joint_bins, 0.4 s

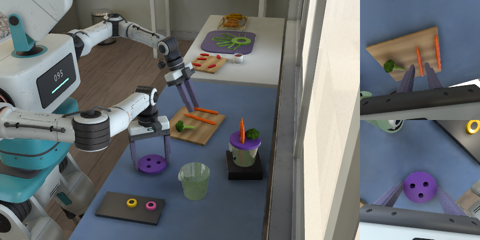R joints 89 1 -101 88 -91 79 -33, 394 68 16, 1 0 -100, -86 -51 -1, 98. L joints 60 86 -66 114 81 -61 -169, 467 389 66, 40 -14 -91, 33 95 0, 32. Torso joints 313. Base. Camera 779 -937 841, -23 82 -52, 97 25 -3

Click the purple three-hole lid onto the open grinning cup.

136 130 135 127 135 136 109 176 128 128 128 128 128 128 128 64 128 128 128 128
